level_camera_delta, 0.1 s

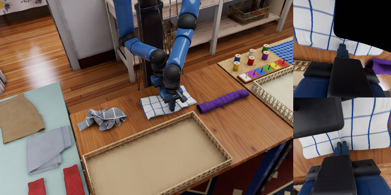R 27 856 890, 7 98 -17, -93 1 -36, 6. L 65 856 792, 0 100 0, 93 0 36, 0. Base. Camera 872, -5 70 72, 100 7 0

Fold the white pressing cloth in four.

R500499500498500499501 L500493500501500501515 B500500500
